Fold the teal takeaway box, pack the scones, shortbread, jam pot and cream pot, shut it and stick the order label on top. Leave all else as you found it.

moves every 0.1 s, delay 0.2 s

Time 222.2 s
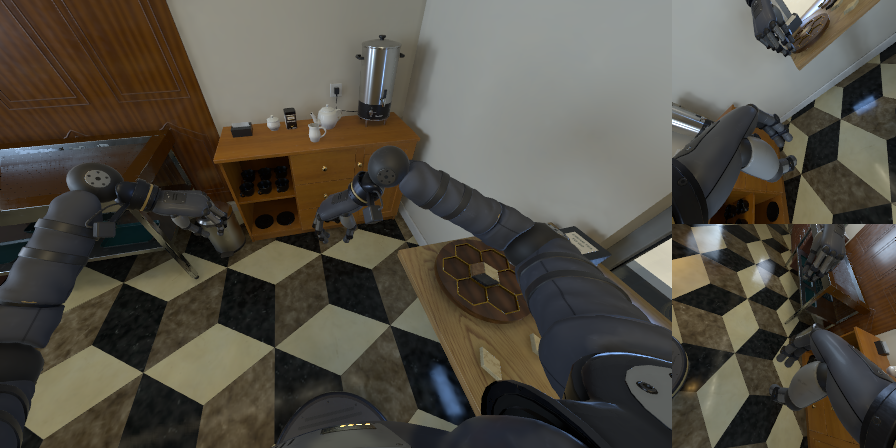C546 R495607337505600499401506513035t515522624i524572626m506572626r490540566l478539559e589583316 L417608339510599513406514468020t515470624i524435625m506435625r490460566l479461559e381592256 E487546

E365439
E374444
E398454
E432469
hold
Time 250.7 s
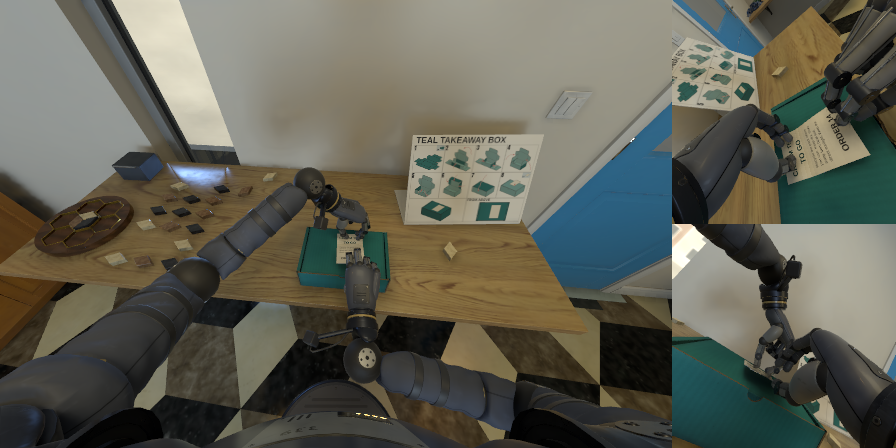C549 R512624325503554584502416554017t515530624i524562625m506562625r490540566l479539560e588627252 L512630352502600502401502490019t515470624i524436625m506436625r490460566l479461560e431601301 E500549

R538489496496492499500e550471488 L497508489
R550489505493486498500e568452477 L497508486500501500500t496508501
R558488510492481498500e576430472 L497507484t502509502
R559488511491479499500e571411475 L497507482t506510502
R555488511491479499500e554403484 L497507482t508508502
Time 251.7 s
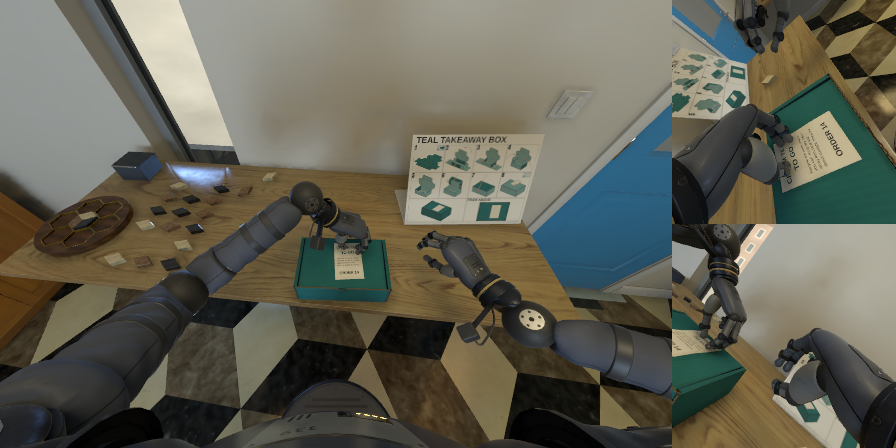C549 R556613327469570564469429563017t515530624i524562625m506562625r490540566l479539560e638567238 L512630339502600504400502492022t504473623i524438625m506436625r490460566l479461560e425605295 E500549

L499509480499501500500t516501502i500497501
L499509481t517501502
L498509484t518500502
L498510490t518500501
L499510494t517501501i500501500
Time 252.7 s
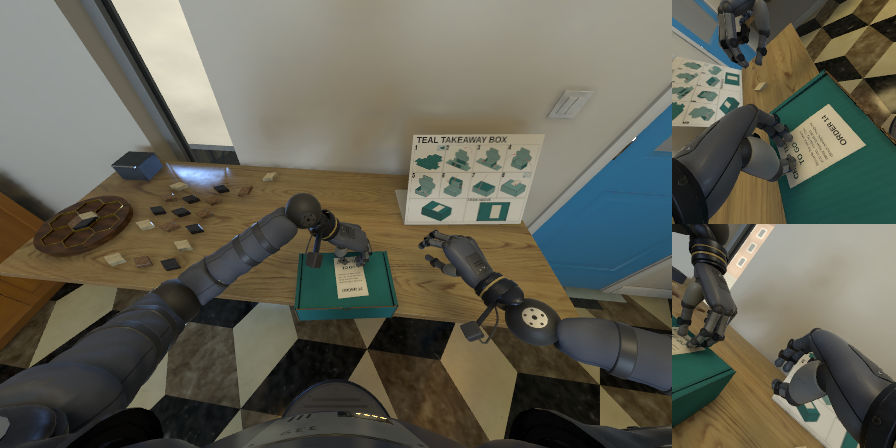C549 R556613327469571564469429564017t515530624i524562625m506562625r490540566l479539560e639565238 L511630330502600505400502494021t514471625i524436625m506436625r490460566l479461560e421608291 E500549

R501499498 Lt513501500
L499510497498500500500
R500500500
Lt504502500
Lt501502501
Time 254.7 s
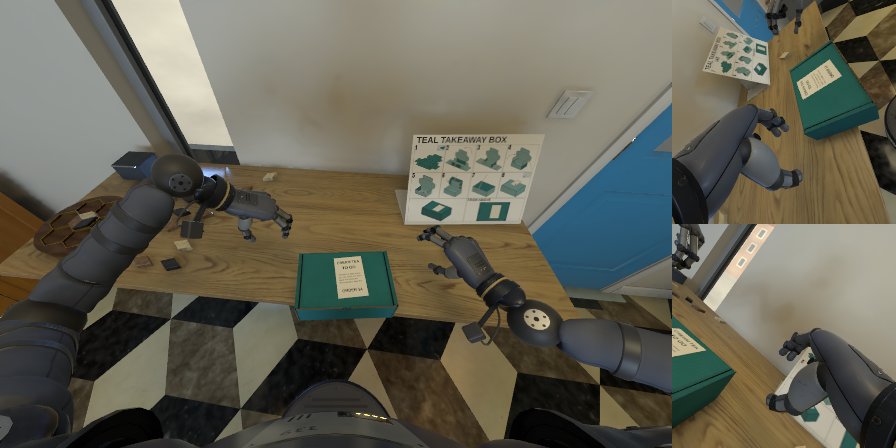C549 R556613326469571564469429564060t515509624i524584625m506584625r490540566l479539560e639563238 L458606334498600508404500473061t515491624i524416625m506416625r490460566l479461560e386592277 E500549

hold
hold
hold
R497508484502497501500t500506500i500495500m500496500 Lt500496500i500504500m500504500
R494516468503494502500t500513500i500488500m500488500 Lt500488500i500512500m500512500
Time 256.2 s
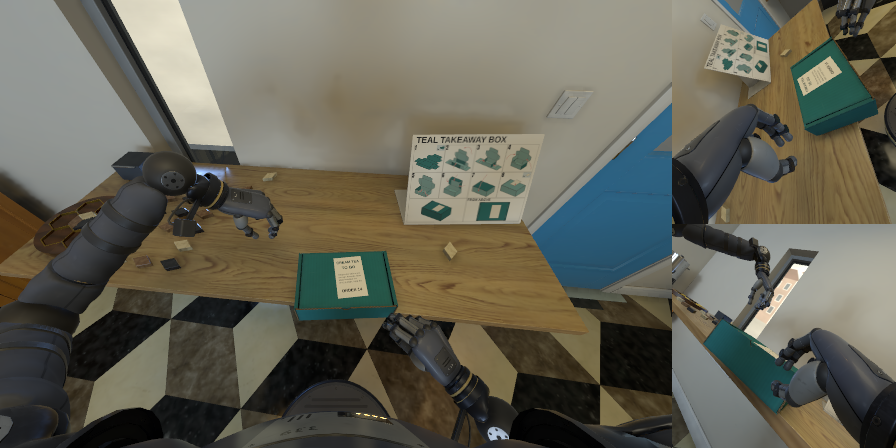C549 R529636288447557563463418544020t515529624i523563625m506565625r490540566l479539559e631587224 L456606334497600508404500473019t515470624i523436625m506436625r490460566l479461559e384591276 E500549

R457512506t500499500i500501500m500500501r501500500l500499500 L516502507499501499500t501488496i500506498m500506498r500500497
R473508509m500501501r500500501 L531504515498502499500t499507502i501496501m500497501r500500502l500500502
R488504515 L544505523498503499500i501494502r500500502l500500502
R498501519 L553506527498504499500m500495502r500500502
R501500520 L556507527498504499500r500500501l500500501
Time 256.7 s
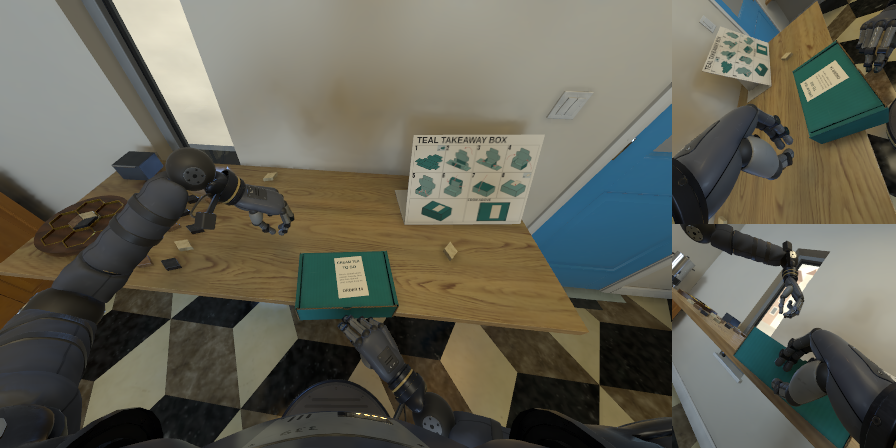C549 R507643291447557563463418544019t515530624i524564625m506564626r490540566l478539559e612611219 L466607339499600507403500475011t516464622i523439624m506439624r490460564l479461558e390593282 E500549

R500500521m500501500 L553508525499503499500
R499500521 L546509519499502498500
R499500520e494506507 L539510514500502498500
R499500520m500502500e493506507 L534513509500501499500
R499500521e494506509 L531515505
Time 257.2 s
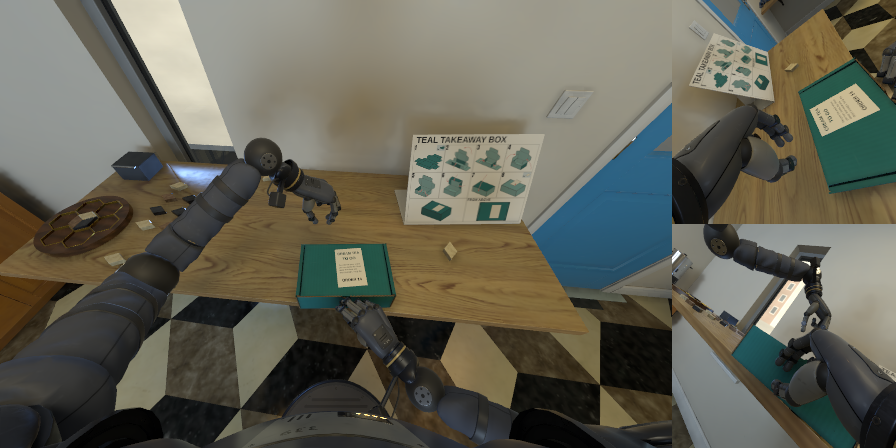C549 R506643302447557562463418544019t515529624i524564625m507563625r490540566l478539559e609615224 L493611351501600503402502481020t515471624i524436626m506436625r490460566l478461559e413595299 E500549

R500500521 L529515503
R500500520 L524514502
R499500520m499502501 L514509500
R499500517
R499500510m499502501
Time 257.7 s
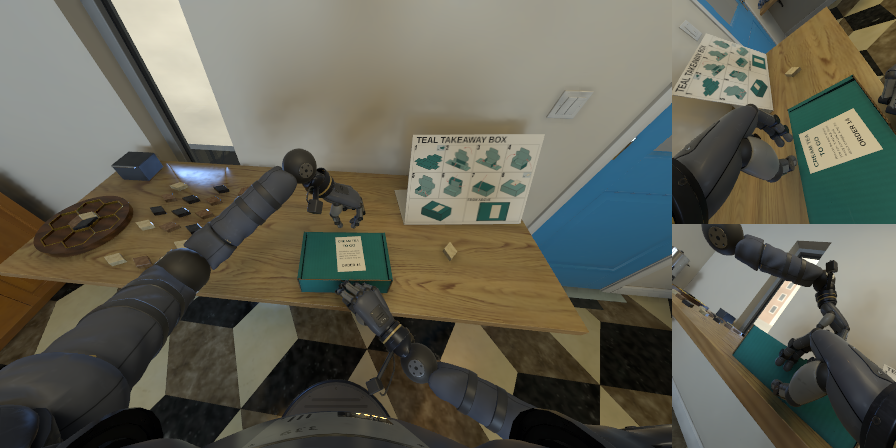C549 R505643313447557562463418544020t515529624i524564625m507564625r490540566l478539559e606618229 L509619353501600502402502482020t515471624i524436626m506436625r490460566l478461559e427596302 E500549

hold
R500500500
hold
Rm501501500 L501502500500501500500
L501511499500503500500
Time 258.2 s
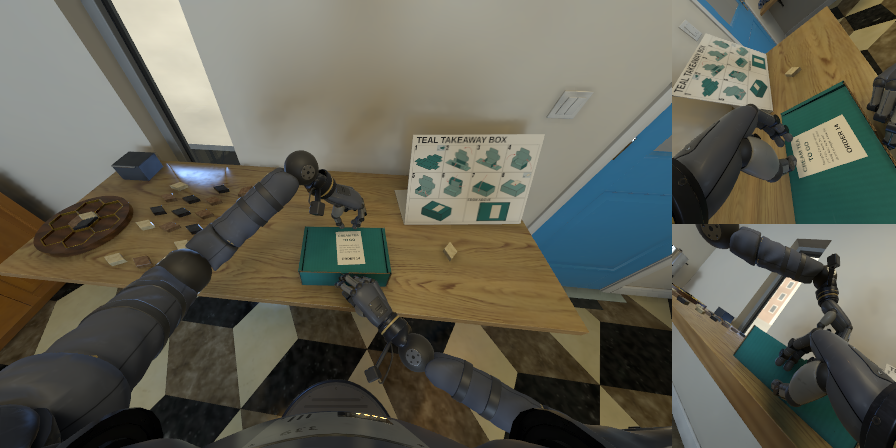C549 R505643316447557562463418544020t515529624i524564625m506565626r490540566l478539559e605619232 L509619353502600503402502482020t515471624i524436626m506436625r490460566l478461559e427597302 E500549

L502521497500505500500
Rm500499500 L502524496500504500500
L502521496500503500500
L501515497
L500510497
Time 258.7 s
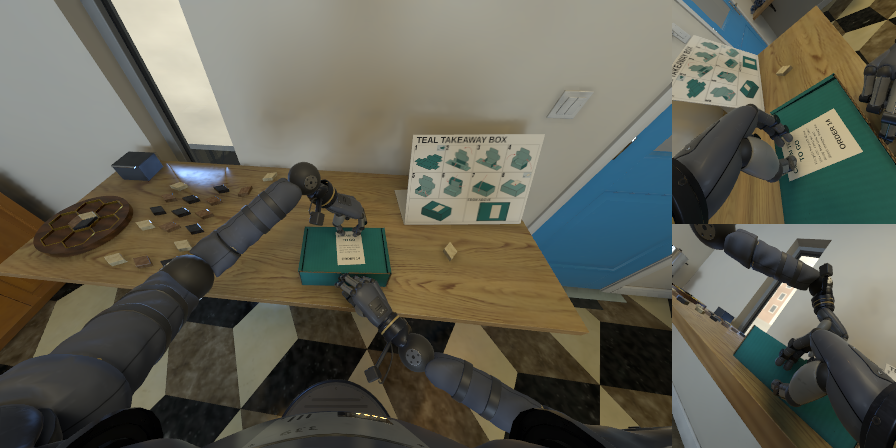C549 R505643316447557562463418544021t515529624i524564625m506565626r490540566l478539559e605619232 L510627352502600502401502487020t515471624i524436626m506436625r490460566l478461559e428600300 E500549

L499506493
L500506487
L500506484t504501501
L500506484
L500506483t505502501
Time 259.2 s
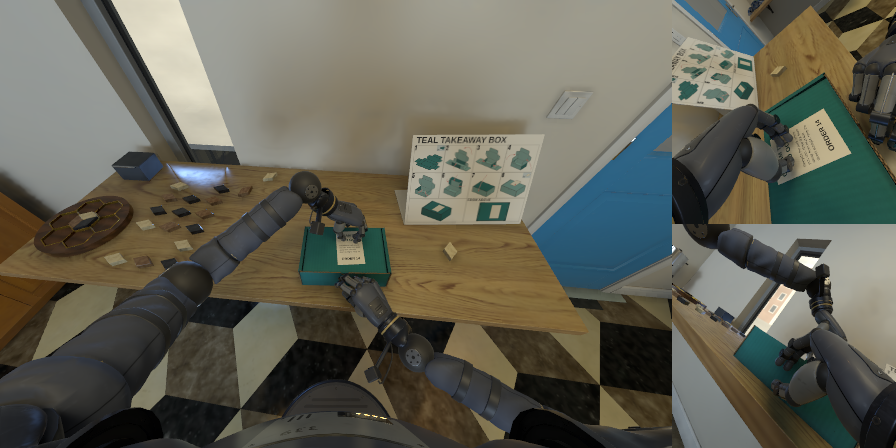C549 R505643316447557562463418544020t515529624i524564625m506565626r490540566l478539559e605619232 L510630348502600503401502488019t512470624i524436625m506436625r490460566l478461559e427602298 E500549

L500506483t506503501
L500506483
L500506483t507504502
L500506483
L500506483
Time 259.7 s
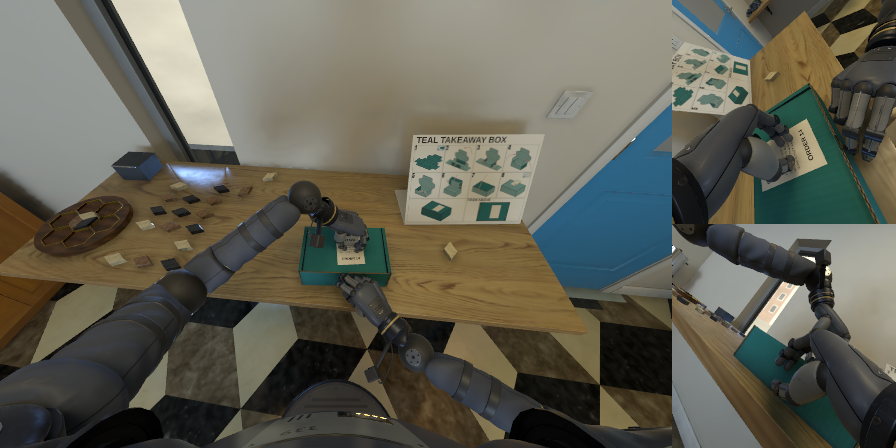C549 R505643316447557562463418544020t515529624i524564625m506565626r490540566l478539559e605619232 L511630340502600503401502488018t513469624i524436625m506436625r490460566l478461559e424605295 E500549

L499506483t507504501
L499506485
L499506490
Lt506504501
Lt505504501
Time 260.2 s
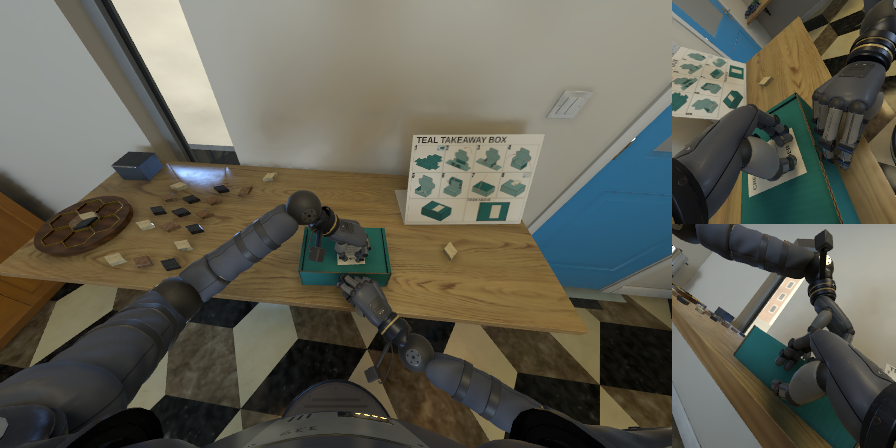C549 R505643316447557562463418544020t515529624i524564625m506565626r490540566l478539559e605619232 L511630333502600503401502488020t515470624i524436626m506436625r490460566l478461559e422607293 E500549

hold
R501499499t500495501i500505501m500505500 L499503499t503508500i500496500m500496500
R507496490t500487501i500514501m500513500 L499491499t503518500i500488500m500488500
R515493481t500481500i500519500m500519500 L497476499t502528499i500481500m500481500
R525487481499501500500 L485467500501498500500t497517499
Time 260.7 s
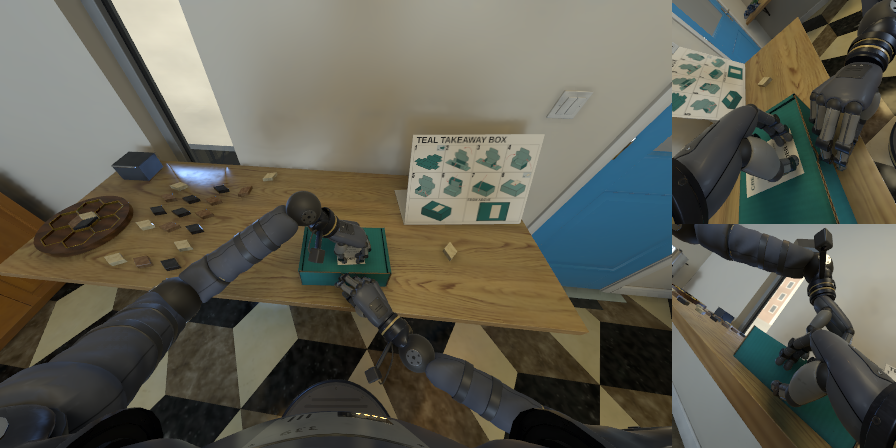C549 R506643316447557562463418544026t515526625i524567626m506568626r490540566l478539559e605619232 L511630332501600502401501488026t519474625i524433626m506433625r490460566l478461559e422607292 E500549

R533482487499502499500e526474483 L470469501501497500500t495504500
R541477498498504498500e528469486 L455475502501495501500t496497500
R546474507497505498500 L445482502502494501500t498496500
R548472510497506498500 L442485502502494501500
R549472510497506498500 L442486503501494501500
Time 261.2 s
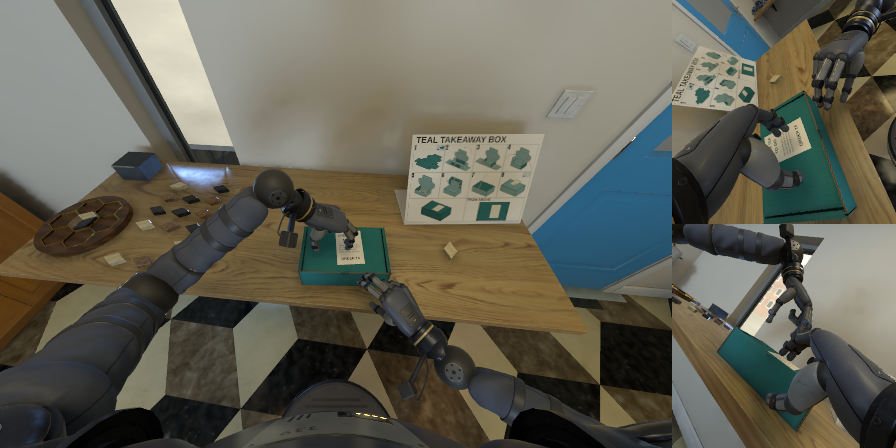C549 R524634310451560563463420548060t515509624i524584625m506585626r490540566l478539559e618606225 L495615333500600505402501482062t515492624i524416626m506416625r490460566l478461559e412601293 E500549

R550473510497506498500 L442486502501493501500
R549474510497506498500 L444486502501493502500
R540477509498505498500 L452488502501495502500
R530483508498504498500 L464491502501497501500
R517491505 L480495501
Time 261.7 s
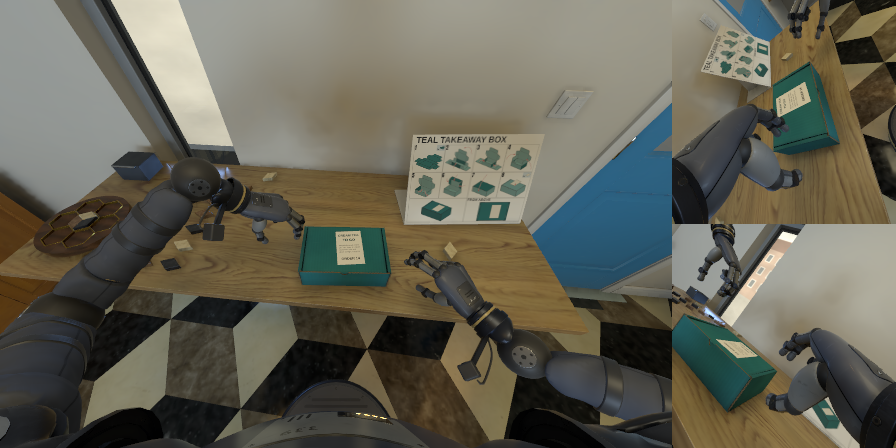C549 R550619315460566564465425556061t515509624i524584625m506585626r490540566l478539559e636574229 L464607334498600508404500470060t515491624i524416626m506416625r490460566l478461559e389594280 E500549

L494499501500499501500
hold
hold
hold
hold
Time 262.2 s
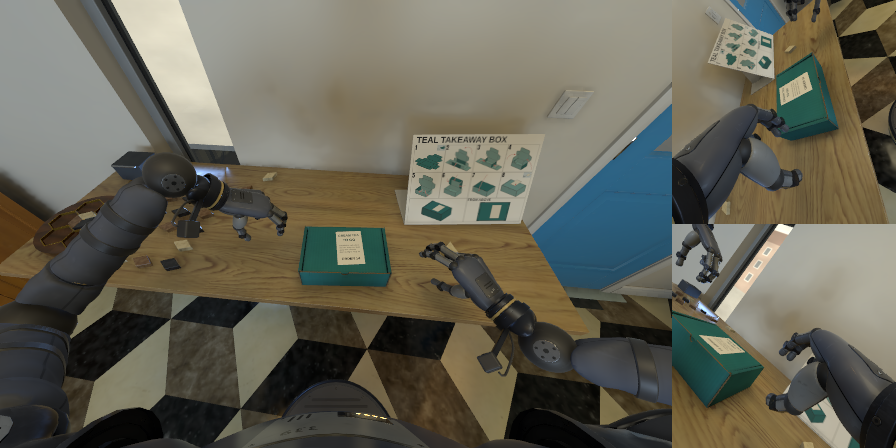C549 R556615316462567564466426558061t515509624i524584625m506585626r490540566l478539560e639556238 L457605334497600509405500468060t515491624i524416626m506416625r490460566l478461559e384591275 E500549

hold
hold
R500500500 L500500500
hold
hold
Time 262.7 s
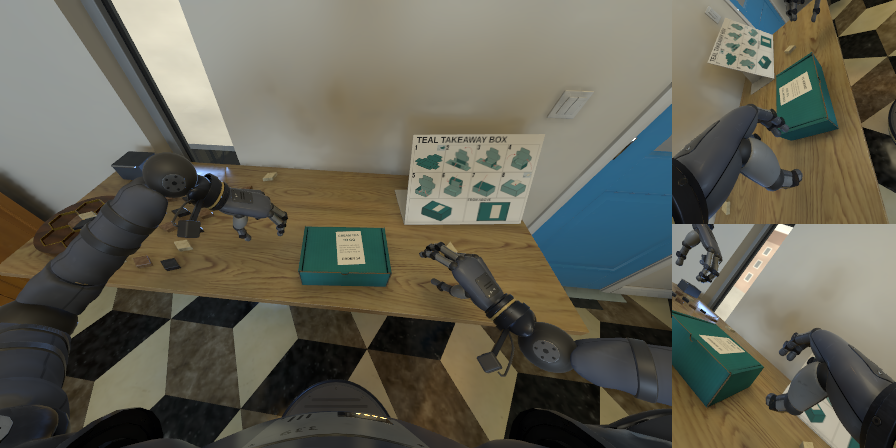C549 R556616317462567564466426558061t515509624i524584625m506585626r490540566l478539559e640556238 L457605334497600509405500468060t515491624i524416626m506416625r490460566l478461559e384591275 E500549

hold
hold
hold
hold
hold
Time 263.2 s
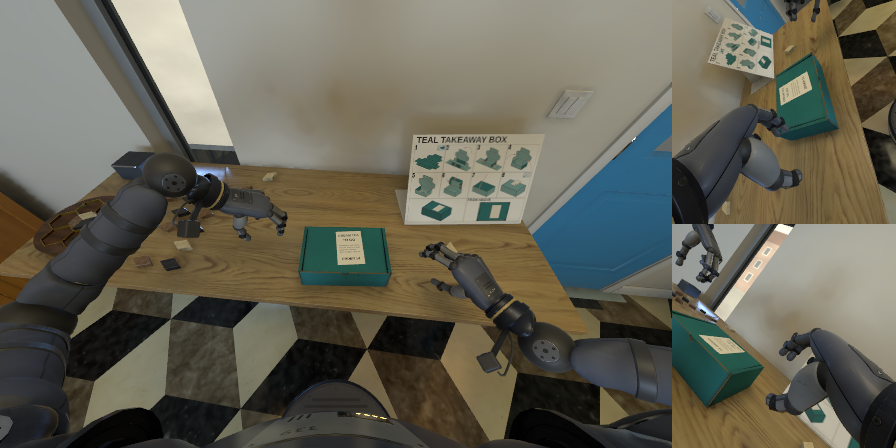C549 R556616317462567564466426558061t515509624i524584625m506585626r490540566l478539560e640557238 L457605334497600509405500468060t515491624i524416626m506416625r490460566l478461559e384591275 E500549

hold
hold
hold
hold
hold
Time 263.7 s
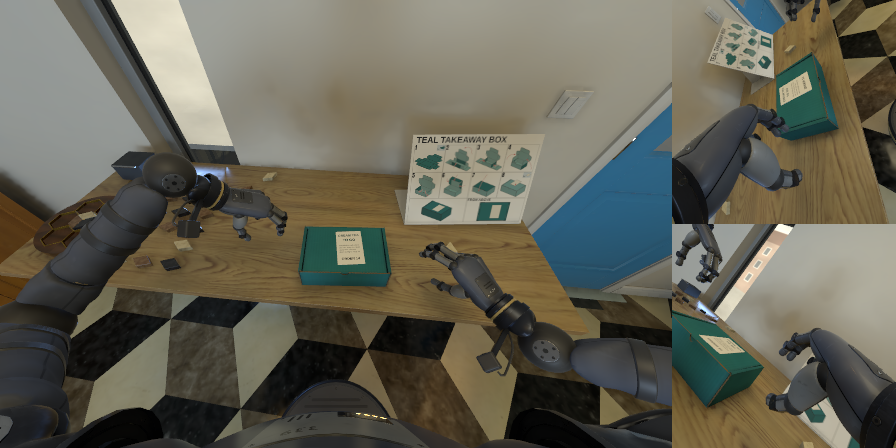C549 R556616317462567564466426558061t515509624i524584625m506585626r490540566l478539560e640557238 L457605334497600509405500468060t515491624i524416626m506416625r490460566l478461559e384591275 E500549

hold
hold
hold
hold
hold
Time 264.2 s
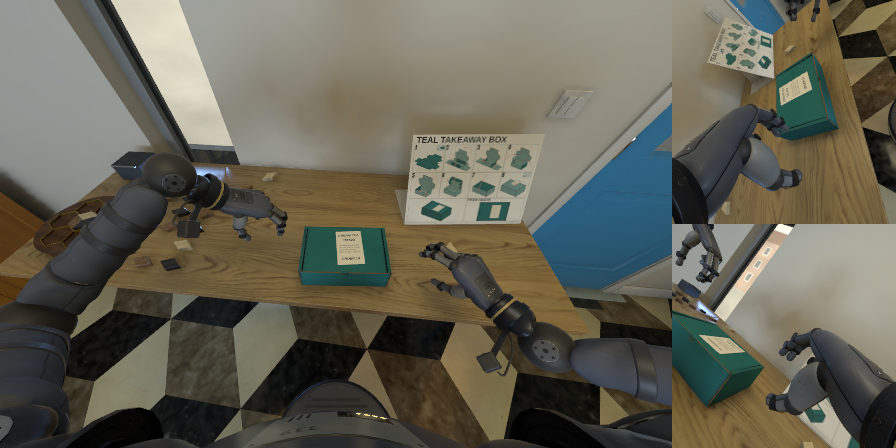C549 R556616317462567564466426558061t515509624i524584625m506585626r490540566l478539559e639557238 L457605334497600509405500468060t515491624i524416626m506416625r490460566l478461559e384591275 E500549

done
